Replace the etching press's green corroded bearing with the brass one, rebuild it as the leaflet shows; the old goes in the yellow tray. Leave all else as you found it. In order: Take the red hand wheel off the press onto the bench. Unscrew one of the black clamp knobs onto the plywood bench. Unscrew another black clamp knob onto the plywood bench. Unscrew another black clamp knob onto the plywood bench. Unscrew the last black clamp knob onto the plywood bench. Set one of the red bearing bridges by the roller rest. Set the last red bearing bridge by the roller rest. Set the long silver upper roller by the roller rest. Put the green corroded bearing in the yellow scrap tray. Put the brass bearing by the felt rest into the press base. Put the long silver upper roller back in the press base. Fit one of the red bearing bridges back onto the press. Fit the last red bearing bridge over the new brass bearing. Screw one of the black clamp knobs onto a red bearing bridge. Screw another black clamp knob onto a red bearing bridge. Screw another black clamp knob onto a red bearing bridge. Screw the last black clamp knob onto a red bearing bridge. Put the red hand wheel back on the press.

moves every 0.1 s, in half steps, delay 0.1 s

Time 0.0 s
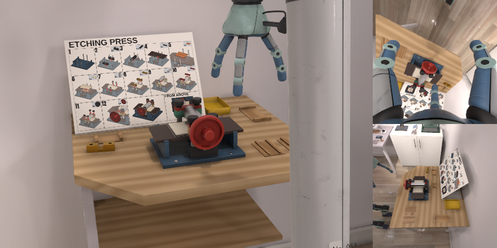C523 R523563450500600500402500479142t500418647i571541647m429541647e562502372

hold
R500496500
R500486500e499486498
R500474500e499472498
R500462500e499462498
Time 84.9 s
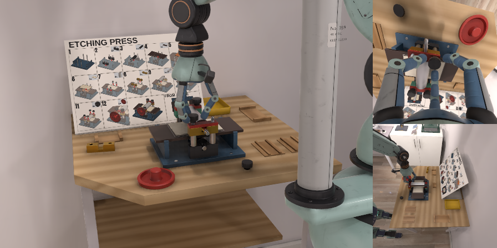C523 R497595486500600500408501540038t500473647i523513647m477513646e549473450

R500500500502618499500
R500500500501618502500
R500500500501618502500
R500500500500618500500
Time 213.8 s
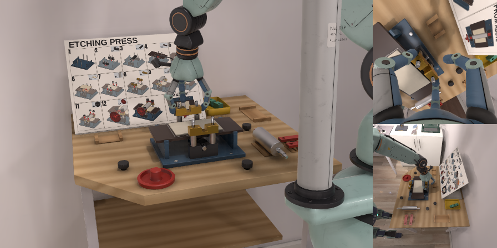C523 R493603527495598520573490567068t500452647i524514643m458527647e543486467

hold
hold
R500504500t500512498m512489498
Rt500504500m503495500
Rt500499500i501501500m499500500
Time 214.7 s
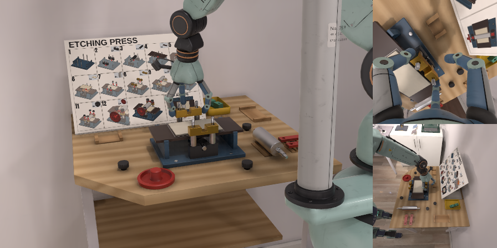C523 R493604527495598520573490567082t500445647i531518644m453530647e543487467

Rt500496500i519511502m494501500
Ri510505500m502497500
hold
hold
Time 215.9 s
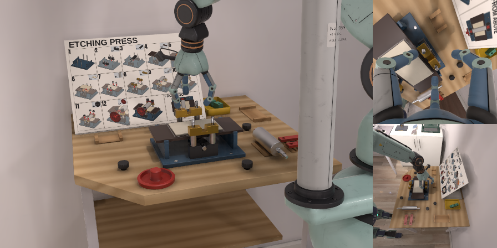C523 R500594518494598520574490567073t500455647i538522646m461523647e550478460

R563474426496506500500t500505499i494496499m506496499
R570478428496508500500t500518496i478487494m522487494
R574486432496510500500t500507499i492496499m508495499
R583496441491514500500t500496501i506503501m495503501
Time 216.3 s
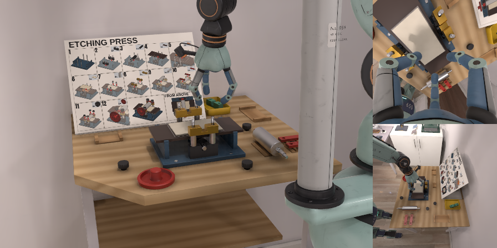C523 R515590503495598518578493562045t500467645i525514644m474515644e561468449

R587506450488518499500
R590522467488522499500i509505502
R591536482487526500500
R587548501487530500500
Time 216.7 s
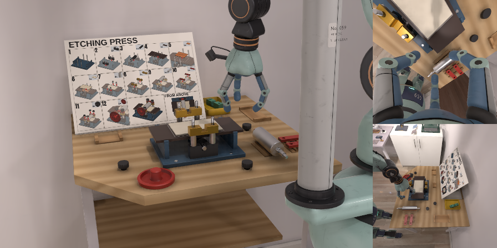C523 R533594496496599511586498550067t500458646i536520647m464521647e569465446

R580556515486530498500
R569560525488528497500
R556558531489526496500
R536542525492518497500
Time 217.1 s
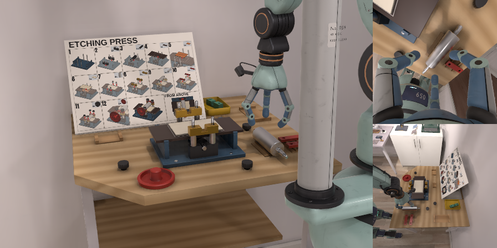C523 R550608502499600501596501529068t500458647i536521647m464521647e569470459

R519524517497510499500
R508510507
R504504503
hold
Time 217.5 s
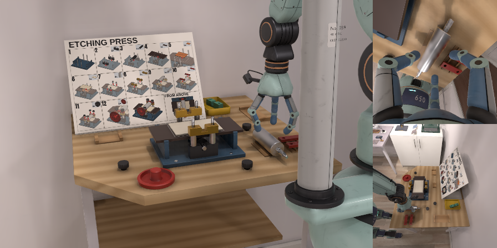C523 R551611503499600500597501526068t500458647i536521647m464521647e569473463

hold
R498510501499500498500
R498524501
R498540501500502500500
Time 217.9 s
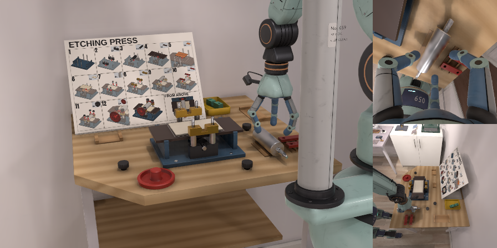C523 R551614503500600500597500526068t500458647i536521647m464521647e568474465

R499548503500502500500
R501540502
R500526500
hold
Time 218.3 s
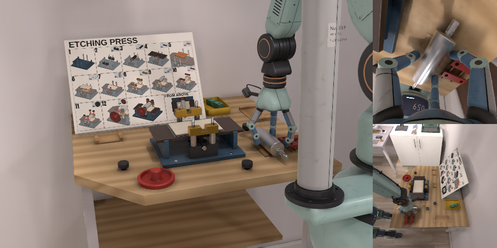C523 R551622504500600499597500525068t500458647i536521647m463521647e565479471

hold
R500500500
Rt500512500i489494500m510494500
hold
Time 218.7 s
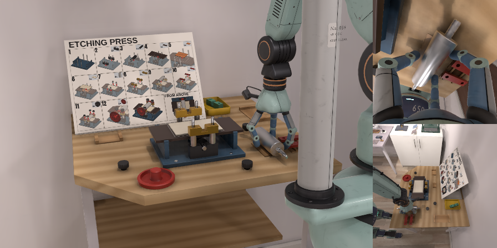C523 R551622504500600500597500525058t500463647i532518647m468519647e565480472

Rt500512500i489494500m511494500
Rt500499500i489494500m511494500
Rt500498499i489493499m511494500
Ri488492499m511492499
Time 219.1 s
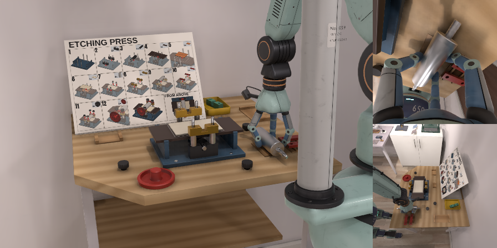C523 R551622504500600500597500525045t500463647i522514648m477515648e565480472

Rt500509498i493495497m506495497
Rt500521494i483489489m516489489
Rt500530489i474483480m526483481
Rt500531487i473481479m527481480
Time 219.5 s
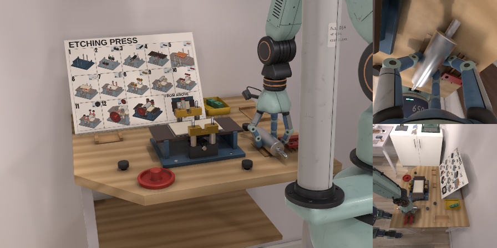C523 R551622504500600500597500525028t500465647i508513642m491513642e565480472

Rt500531487i478480482
Ri484482486m515482487
hold
hold
R497484499
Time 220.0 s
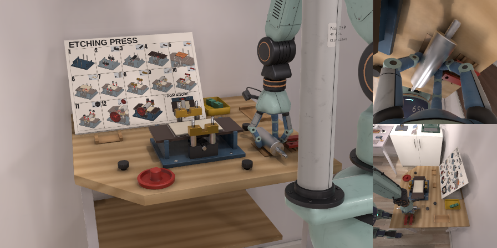C523 R551622504500600500597500525026t500465647i506513641m493513641e565480472

R496468500
R487442500
R476414500
R456406501
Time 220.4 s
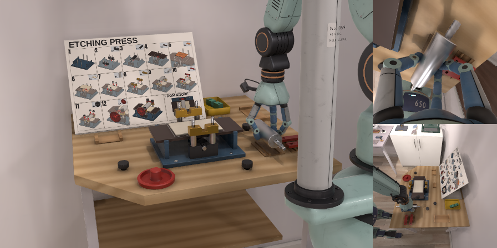C523 R547609504500600500597500525026t500465647i506513641m493513641e567474464

R439414502
R425426504500500500500
R414434505
R409446503
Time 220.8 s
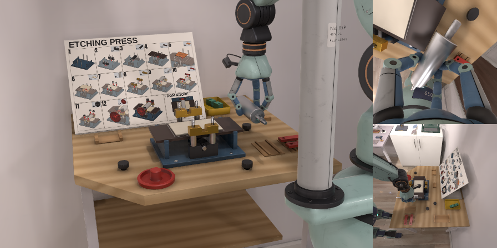C523 R532596504501600500597499525026t500465647i506513641m493513641e565469455

R405456505
R401472505
R401486505
R419506502
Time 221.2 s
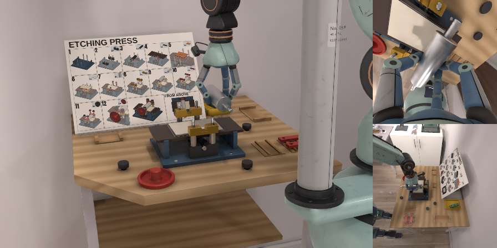C523 R511591505501600500597499525026t500465647i505513641m493513641e556473456

R442522503
R466528503
R485522501
R497510499
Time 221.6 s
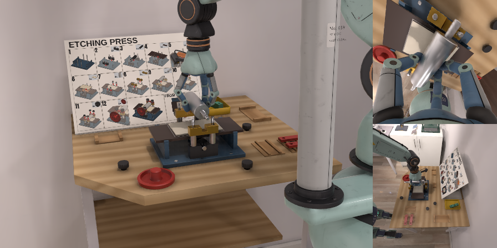C523 R502598506501600500597499525026t500465647i505513641m493513641e549478460

hold
hold
hold
hold
R500504500496498502500
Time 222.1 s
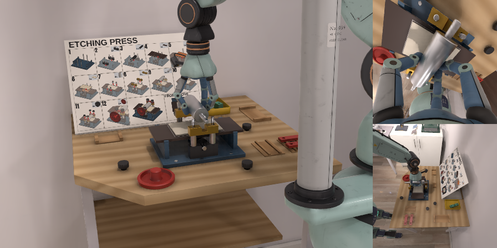C523 R502598506501600500597499525026t500465647i505513641m493513641e549478460

R501514502493498503500
R501522502495498503500i486481486m515482486
R500524500
R499520498
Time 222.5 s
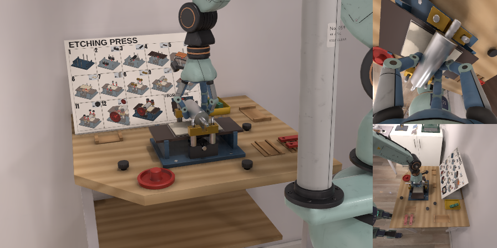C523 R502603506500600497596501526026t500465647i506513641m493513641e547481463

R499510498
R502500499
R502496499
hold
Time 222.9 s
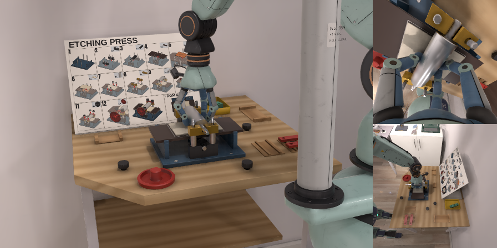C523 R502606506500600497596501527026t500465647i506513641m493513641e546482464

hold
R500502500500500500500t500516495i492491494m509491494
Rt500501500i499500500m501500500
Rt500498500i502501500m498501500
Rt500496500i504501500m496501500
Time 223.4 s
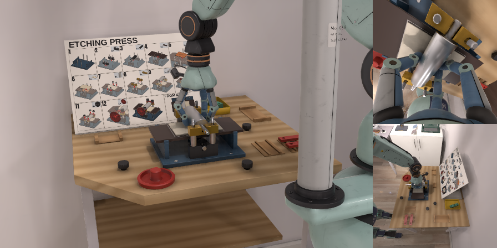C523 R502606506500600497596501527031t500463647i507515641m492515642e546482464

Rt500490499i518506502m482507502
Rt500486499i529509504m473511504
Rt500493500i526507504m475507504
Rt500502500i515503503m486502503
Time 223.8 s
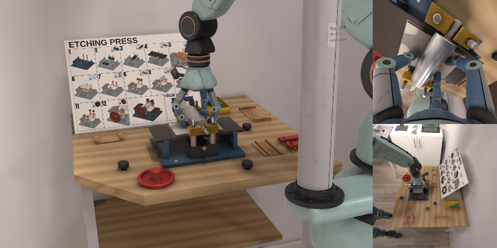C523 R502606506500600497596501527066t500451646i530521645m470523645e546483464

Rt500507500
hold
hold
Rm499499500
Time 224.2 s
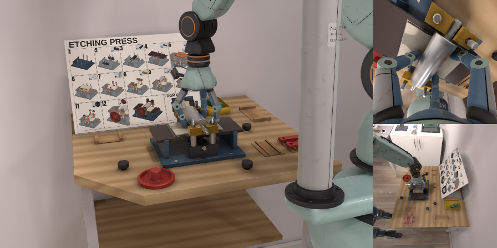C523 R502606506500600497596501527068t500458646i536522647m464521647e546483464

hold
R500494500
R500482500i501499500
R502466499t500488500i511505500m490506500
R504452498t500483500i515508500m485509500
R514448498500504500500
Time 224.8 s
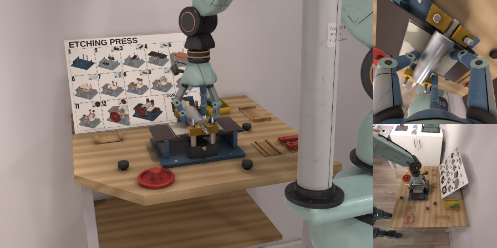C523 R502599506500600497596501527086t500448647i544525647m456525647e549479461

R535458495499508498500
R560476492499512498500
R583494490502518499500
R596510488502522499500
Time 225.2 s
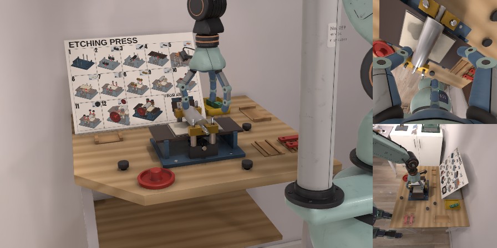C523 R512593504500600497598501519101t500441646i550529647m449529647e557473457

R598520487500522500500
R596526488499520498500
R596530488501520497500
R596532488502520499500
